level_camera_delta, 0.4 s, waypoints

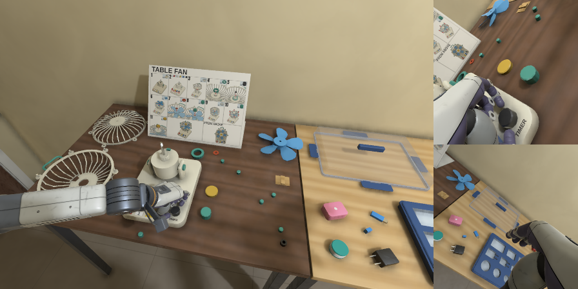R 483 213 65, 0 100 0, 17 0 98, 96, tips 15 -12 123, 21 106 124, 4 106 125, -13 107 122, -28 104 102. L -128 604 333, -1 100 1, -65 1 -76, 23, tips 15 -20 108, 17 -72 108, 7 -44 65, -10 -42 57, -22 -42 52. Base. Head 10 44. Camera 638, 0 69 72, 100 0 0

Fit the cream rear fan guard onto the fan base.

R500500500 L500500500500500500502t501501498i500497499m500501509r500501507l501503505 B500500500
